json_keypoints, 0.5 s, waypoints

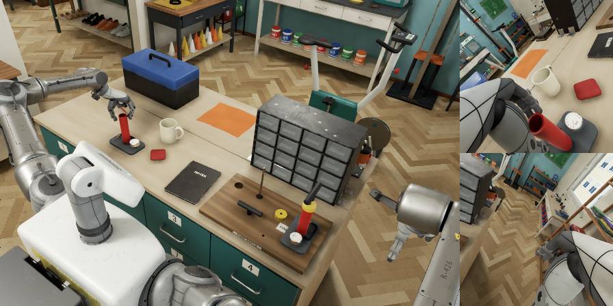R 461 -578 365, 0 0 -100, 93 -36 0, 104, tips 9 -10 133, 25 112 135, 7 113 135, -11 113 131. L 633 578 154, -1 0 -100, -89 46 1, 44, tips 14 -20 134, 26 -81 135, 7 -80 135, -11 -44 69. Base. Camera -200 -466 1026, 67 39 -64, 54 -84 6
{"right": {"points": [461.7, -578.3, 484.5, 403.6, -555.6, 364.8, 519.1, -600.0, 364.2], "thumb": [8.8, -10.0, 133.1], "index": [24.9, 112.3, 134.9], "middle": [6.5, 112.7, 135.3], "ring": [-11.4, 113.1, 131.3]}, "left": {"points": [634.6, 577.9, 274.1, 604.4, 592.6, 154.5, 661.4, 563.3, 153.7], "thumb": [13.6, -20.3, 133.7], "index": [25.8, -80.8, 135.5], "middle": [6.7, -80.4, 135.4], "ring": [-10.7, -44.0, 69.1]}, "base": [0.0, 0.0, 0.000]}

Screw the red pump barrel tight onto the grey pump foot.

{"right": {"points": [463.1, -579.1, 483.5, 404.9, -556.2, 363.9, 520.3, -600.7, 363.2]}, "left": {"points": [633.9, 575.5, 274.0, 603.1, 565.7, 154.1, 664.0, 585.3, 154.0], "thumb": [14.1, -20.4, 133.8], "index": [25.8, -80.9, 135.5], "middle": [6.6, -80.3, 135.5], "ring": [-10.7, -43.0, 71.1]}}
